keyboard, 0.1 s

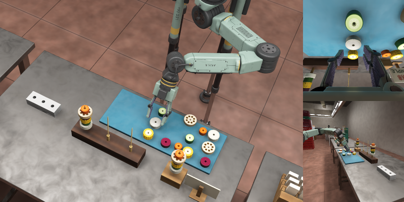R 129 1389 974, -22 87 -45, 90 0 -45, 55. Base. Camera 1457, 6 80 60, 100 -8 0

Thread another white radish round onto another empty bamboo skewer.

> f7
